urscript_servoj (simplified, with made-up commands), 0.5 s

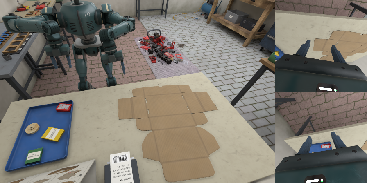R joints 107 23 -95 79 -85 93 -123, 548 -111 147, 16 -8 -98, 5 100 -7, 65. L joints 96 23 -85 60 -107 85 -152, 669 190 128, 38 11 -92, 12 98 16, 70. Torso joints 253. Base. Camera 1276 152 618, -66 17 -73, 25 97 1
right: servoj([1.8694, 0.3968, -1.6601, 1.3713, -1.4821, 1.6256, -2.1408])
right: rq_move(103)
left: servoj([1.6769, 0.3990, -1.4838, 1.0453, -1.8747, 1.4802, -2.6535])
left: rq_move(93)
set_torso([0.253])
set_base([0.000, 0.000, 0.0000])

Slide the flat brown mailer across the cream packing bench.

right: servoj([1.8404, 0.5200, -1.7330, 1.2855, -1.6870, 1.4929, -2.3037])
right: rq_move(248)
left: servoj([1.6731, 0.3267, -1.4856, 0.9017, -1.8760, 1.4462, -2.7183])
left: rq_move(238)
